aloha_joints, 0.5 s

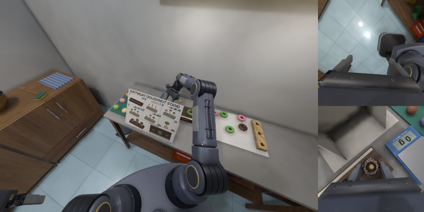R joints 10 60 -8 51 14 80 58, 601 -243 887, -13 48 -87, 97 26 0, 54. L joints -13 -43 -27 121 -38 94 -12, 142 401 1086, 0 0 -100, 0 -100 0, 110. Torso joints 519. Base. Camera 47 -20 1530, 63 -17 -76, -26 -96 0
[-0.226, -0.747, -0.466, 2.109, -0.660, 1.649, -0.214, 1.00, 0.179, 1.045, -0.140, 0.884, 0.244, 1.390, 1.011, 0.49, 0.519, 0.000, 0.000, 0.000]

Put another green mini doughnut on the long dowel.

[-0.226, -0.747, -0.466, 2.109, -0.660, 1.648, -0.214, 1.00, 0.177, 1.039, -0.141, 0.886, 0.243, 1.394, 1.013, 0.67, 0.519, 0.000, 0.000, 0.000]
